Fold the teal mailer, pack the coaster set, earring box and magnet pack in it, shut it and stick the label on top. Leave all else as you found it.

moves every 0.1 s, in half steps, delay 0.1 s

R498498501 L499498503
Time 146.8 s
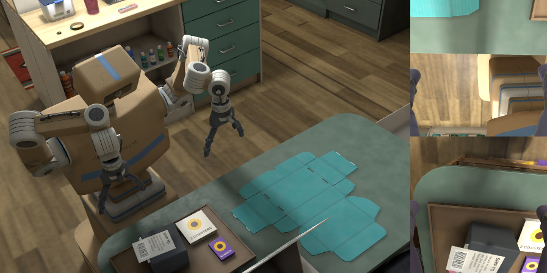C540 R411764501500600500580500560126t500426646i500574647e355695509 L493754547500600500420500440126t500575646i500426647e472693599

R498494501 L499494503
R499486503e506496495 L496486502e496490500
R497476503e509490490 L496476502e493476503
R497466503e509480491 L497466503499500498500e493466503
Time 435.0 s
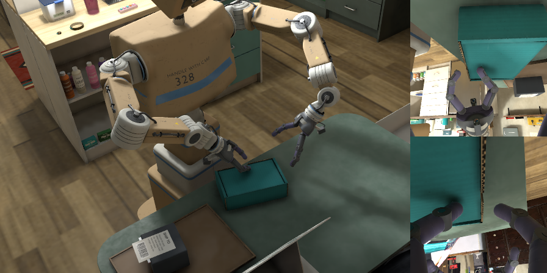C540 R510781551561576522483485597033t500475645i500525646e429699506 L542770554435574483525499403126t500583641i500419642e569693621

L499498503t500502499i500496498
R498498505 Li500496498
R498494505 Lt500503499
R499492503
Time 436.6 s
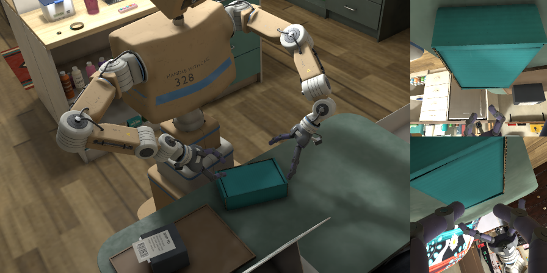C540 R485767528574563525504459591030t500477646i500524646e380698509 L537777544438577486523500403126t500589637i500411637e557701609

R420494400524520494500 L475528487500500496500
R421496397521520493500i500499500 L472530491498500496500
R425498400521518493500t500502499i500498499 L470532496498500496500t500499501
R425500400521518493500t500501500i500499500 L471532498t500499500i500501501
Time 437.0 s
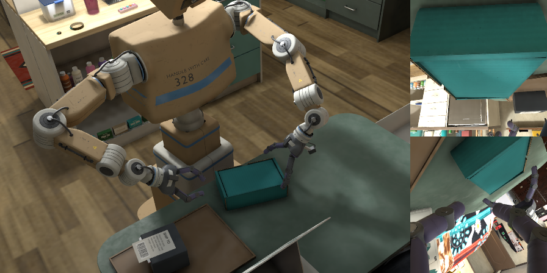C540 R468766506581554523514444581029t500477646i500523647e366700517 L531784541440579486522500402126t500589637i500411637e552706606

R423500396521520493500 L472530497501500497500t500496503i500504503
R421498397521520493500 L482516499
R422498403521518493500t500501500i500498500 L495500504t500495503i500504503
R421496415523522492500i500499500 L502492505t500495503i500504503
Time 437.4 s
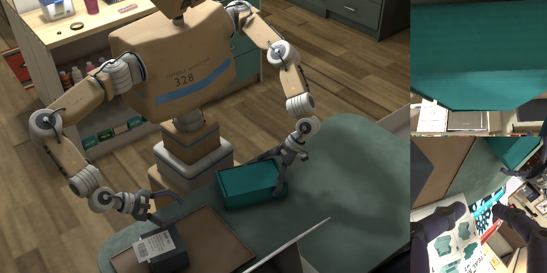C540 R451766483587546520521430568028t500478646i500522647e366702517 L527790540441580487522500402126t500586640i500414639e549709605

R413498427526526490500i500498499 L502492505t500495503i500504503
R416498450526524490500t500501500i500499500 L501492506i500505503
R427498473525522491500 Lt500502499i500505503
R435496483523522492500t500501500i500499500 L501494506i500506504
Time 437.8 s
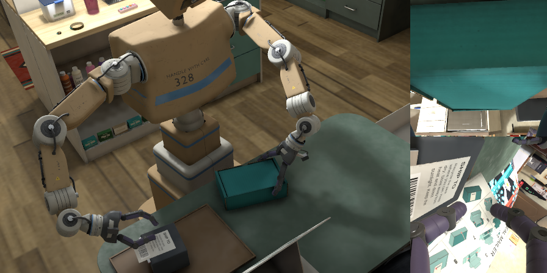C540 R435766469591538514526419552025t500479646i500520646e366707517 L527789540441580487522500402126t500581642i500418642e549709605

R435496487524524489500t500503499i500496499 Lt500498501i500504502
R432498491526524489500t500501500i500499500 Lt500492504i500511504
R430500494526524490500e496554521 L500498504t500487505i500518505
R435506496526524490500 Lt500487505i500519505
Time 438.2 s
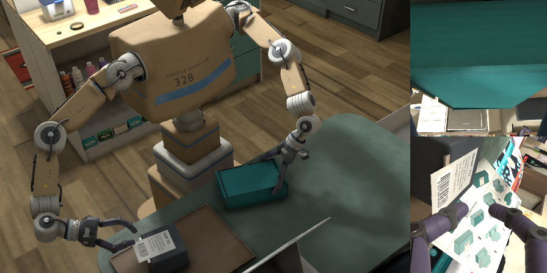C540 R418766464595530503528408529021t500481646i500519646e363717523 L528788540441580487522500402126t500580643i500424645e550708605

R462532497522520490500 Lt500483507i500523507
R492552497516516491500
R505536498
R505508502
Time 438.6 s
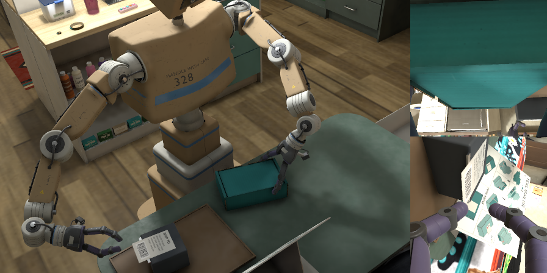C540 R411774463597525494525404511022t500480646i500519647e367728524 L528788540441580487522500402126t500578644i500426645e549708605

hold
hold
L498500505500500500500
hold
R505494506
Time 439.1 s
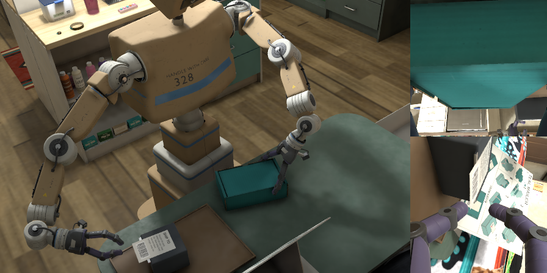C540 R411774462597524494525404512022t500480646i500519647e367728524 L528788540441580486522500403126t500578644i500426645e549708605

hold
R503494507
hold
hold
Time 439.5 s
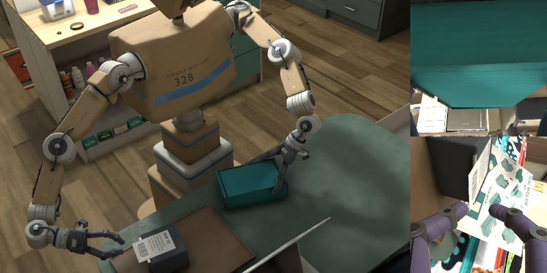C540 R412774463597525494525404512022t500480646i500519647e366728524 L528788540441580486522500403126t500578644i500426645e549708605

R523506503 L499502512500492500500
R542518501500502500500 L498502516500482500500t500485505i500524507
R547518503 L500502520500474500500
R538512503 L499502522500468500500
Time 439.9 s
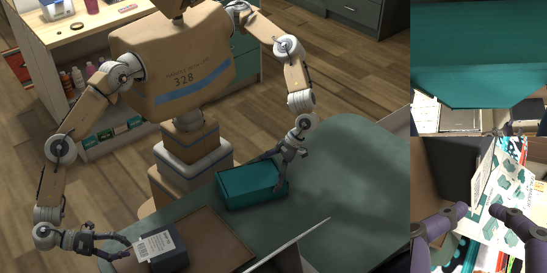C540 R417777462597524493525404511022t500480646i500519647e368728524 L528788541443580482530500405126t500578644i500425645e554706607

R529508502 L497500523500464500500
R525504502t500505500i500495500 L495500522500460500500
R516500502 L494500520498456501500
Rt500505500i500495500 L492500521498454501500
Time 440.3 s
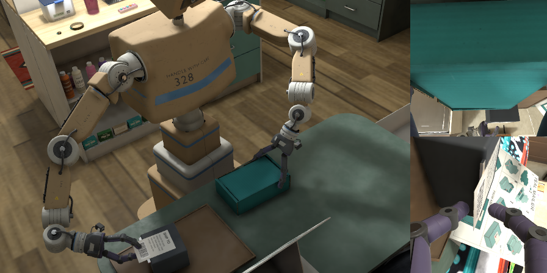C540 R424779462597524493525404511015t500484646i500516647e370729523 L527788545452580465558500419126t500577644i500425645e569706620

Rt500505500i500495500 L491500519498454501500
R500496504t500505500i500495500 L488500518498456501500
Rt500505500i500495500 L488500516498456501500
Rt500505500i500495500 L487500515498454501500
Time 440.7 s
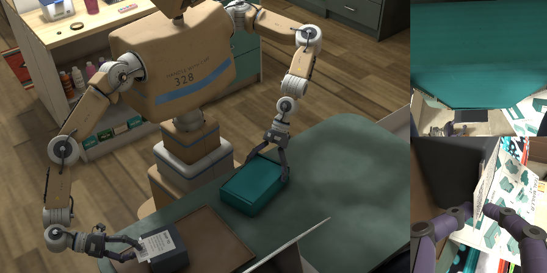C540 R424779462597524493525404511004t500490646i500511647e369729523 L526788548465580451581500441126t500577644i500425645e574709628

Rt500505500i500495500 L486500513500456500500t500487505i500526507
Rt500502500i500497500 L485500511500458500500
Rt500504498i500492497 L486500508498462501500
Rt500509495i500485492 L487500506498468501500e486508482
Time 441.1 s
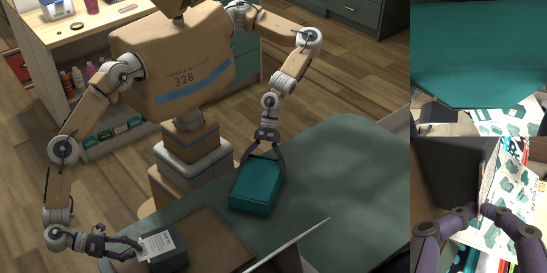C540 R424779462597524493525404511000t500493646i500508647e369729523 L523788549481580443595500468126t500578644i500426645e573713628

Rt500513493i500481489 L491500504500474500500
Rt500512494 L493500503500480500500t500490504i500519506
Rt500512494i500481490 Lt500497502i500506503
L497500503500496500500t500501499i500499500
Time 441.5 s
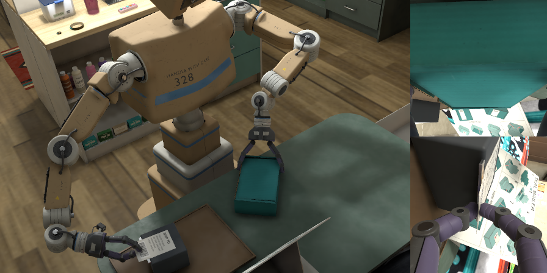C540 R424779462597524493525404511000t500494645i500507646e369729523 L522788550489580441598500482126t500579643i500425645e571713625

Ri500482491 Lt500502498i500497499
Lt500503497i500497498
Lt500514491i500486491
Lt500512492i500485490
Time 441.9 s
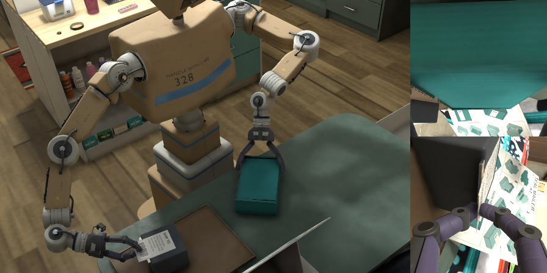C540 R424779462597524493525404511000t500494645i500507646e369729523 L522788550489580441598500482126t500585639i500419642e571713625

L501498502t500505496i500490493
Lt500498501i500498498
Li500502501
hold
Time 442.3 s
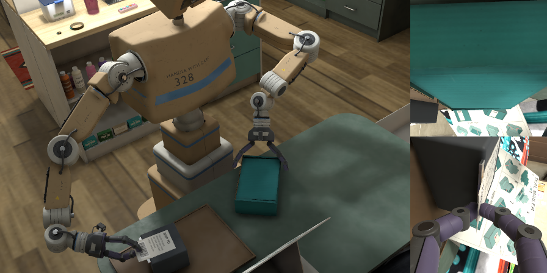C540 R424779462597524493525404511000t500494645i500507646e369729523 L522788550489580441598500482126t500590636i500410636e571713625

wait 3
L501492506
L503464527t500497502i500505503
L513436549t500496503i500504503
L533434560504502498500i500504503
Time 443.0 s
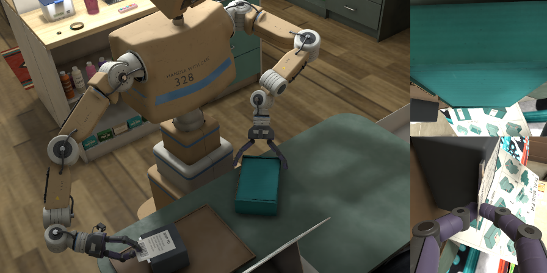C540 R424779462597524493525404511000t500494645i500507646e369729523 L523784553489580441598500483126t500588637i500413638e574709628

L555442559507504497500t500497503i500503503
L576452558510506498500t500496503i500504503e541446572
L589462557513508499500t500494504i500505503e539452583
L596464558513508499500t500495503i500506503e534460590
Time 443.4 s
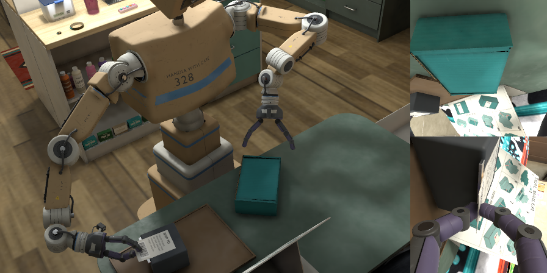C540 R424779462597524493525404511000t500494645i500507646e369729523 L536772565489583445598499479126t500583641i500417641e583698643

L591466556513508499500t500496502i500505503
L555476535508504499500t500497502i500504503
L520490515t500497501i500504502
Lt500500499i500503501
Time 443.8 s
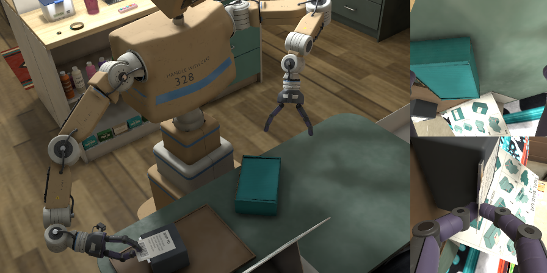C540 R424779462597524493525404511000t500494645i500506646e370729523 L550767574488586451597500475126t500578644i500422645e586694654

Lt500495502i500510504
Lt500499501i500503501
L501496502i500498500
R497490503t500518490i500473484 L498496501t500499500i500501500
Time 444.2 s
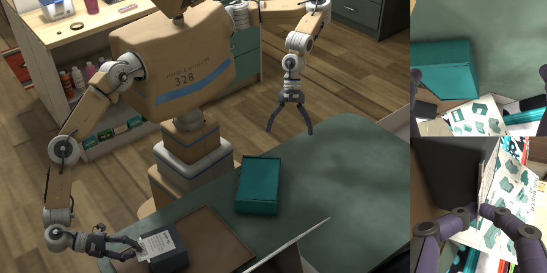C540 R424779462597524493525404511000t500494645i500506646e370729523 L550767574488586451597500475126t500575645i500429647e586694654

R497476503t500524485i500465476 L496498500t500493503i500512503
R495460502i500464475 L491498500500502500500t500493501i500505500
R490446502t500524485 L491498500
R504444505500502500500 L492498501t500493502i500507502
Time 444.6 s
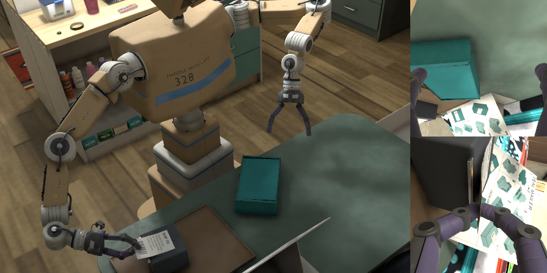C540 R423774462597525493525404511000t500496645i500506646e365723523 L549767574487587452597500475118t500569647i500434648e586694653

R526448504501504502500 L494500501502500499500t500498499i500502499
R554458504501510502500 L493500499t500493499i500502499
R581476505500516504500 L493498499t500499498i500499498
R599488506499518507500 L492498501500502500500t500493500i500504500
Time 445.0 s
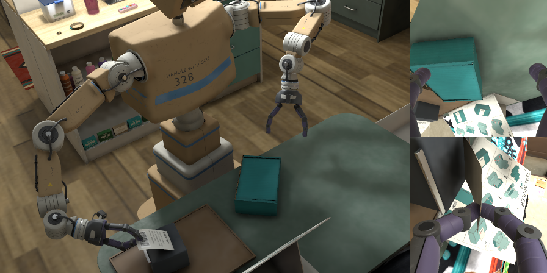C540 R431765462596526488527404509000t500496645i500506646e360711523 L548768573488587452597500475110t500563647i500437647e585693651

R610492506498520510500 L491498500t500493502i500515502
R610492510500520509500 L491498500t500498500i500503500
R608492517500520509500 L491498500t500495500i500501500
R603494529499520507500 L491498500t500494500i500509500
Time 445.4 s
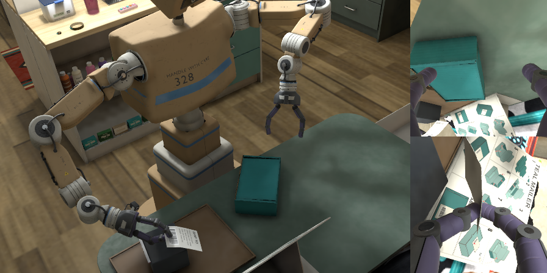C540 R455764463591531474534406505000t500496645i500506646e362711521 L546768573487587453596500474097t500558647i500444648e585693649

R593494542499518507500 L491498500t500500499i500501499
R589492557499518507500 L491498500502502499500t500493499i500508499
R580492572499516507500 L491498500t500492499i500508499
R573494579498514505500e534536487 L491498500t500491499i500509499
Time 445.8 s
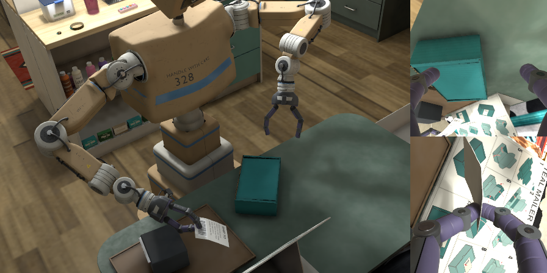C540 R474764472585536462539408501000t500496645i500506646e367717519 L544768572487588454596500473085t500551646i500450647e584693647

R570494587498514505500 L491498500t500493500i500509500
R567494593500514504500 L491498500t500494500i500510500
R566496595500514504500 L491498500t500494500i500505500
R566496593500514504500 L491498500500502500500t500493500i500505500
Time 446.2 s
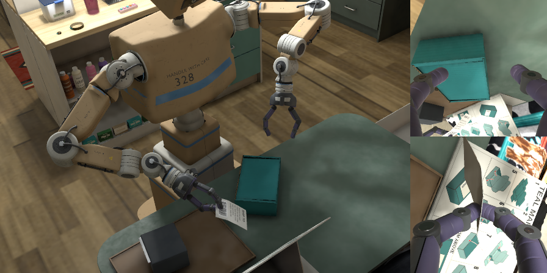C540 R489763491580538454542409498000t500496645i500506646e377729518 L542768571487588454596500473064t500542646i500461647e584693645

R567494591497514503500e599606526 L491498500t500496500i500505500
R559494583497514503500e614614550 L494498501t500491500i500508500
R550496572500512504500 L494498501502500499500t500491498i500514497
R542500565500510504500 L494498501t500497500i500504500
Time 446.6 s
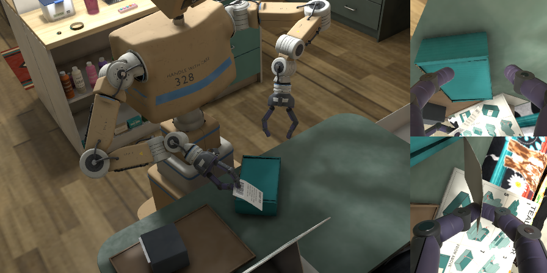C540 R501762507575539447544410495000t500496645i500506646e394746523 L541768571487588454596500472053t500535646i500466647e583693644

R539502564497510503500e637584616 L493498499t500496500i500505500
R537504569497510503500e616578663 L491498500t500497501i500503501
R529506570e583558676 L490498498500502500500t500489500
R518506564499508503500e549532645 L488498499t500496500i500505500
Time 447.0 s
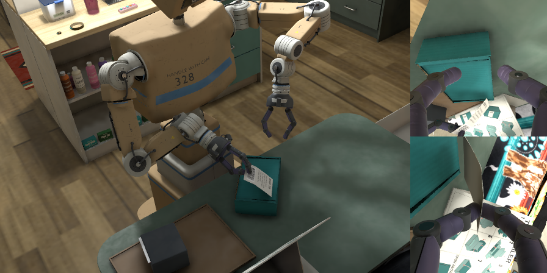C540 R511762524572542444545411492000t500496645i500506646e423767557 L539768571487588455596500472036t500527646i500475646e582693641

R508504542e526510583 L488496499t500492500i500508500
L489498496t500493498i500513496
R498500501 L491498495t500497500i500504500
Lt500498500i500501500
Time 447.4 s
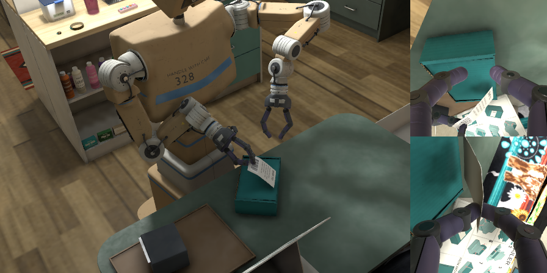C540 R513763532570542442546412491000t500496645i500506646e426769568 L537768570487588455596500471016t500518645i500485645e582693640

Lt500492497i500511496
Lt500498501i500501501
Lt500495498i500509497
Lt500503502i500495503
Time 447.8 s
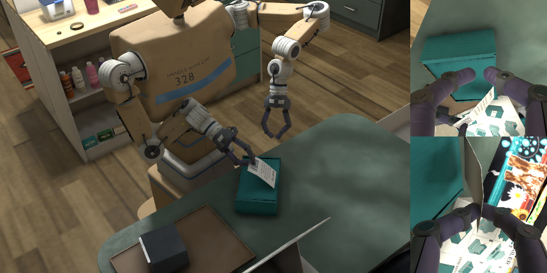C540 R513764531570542442546412491000t500496645i500506646e426769568 L537768570487588455596500471006t500513644i500490644e582693640

hold
R496498500
R495498498 Lt500501501
R495498498
hold
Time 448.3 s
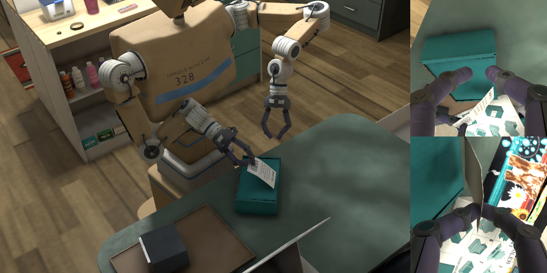C540 R513764531570542442546412491000t500496645i500506646e425769568 L537768570487588455596500471014t500516646i500486646e582693640

hold
R499512503e486504504 L490502474
R499526503e473508508 L485504446
R496528500e468506508 L483506433
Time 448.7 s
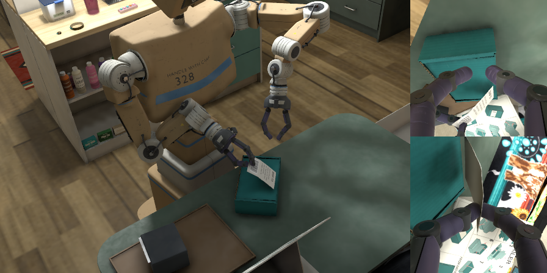C540 R513766531569542442546412491000t500496645i500506646e423770569 L536769566486588455596500471014t500516646i500486647e579693635

R493524503e469504503 L484506435
R489524505e470504502 L483506437500500500500
R487522506e470506502 L484506439
R486520504e471504498 L486508443
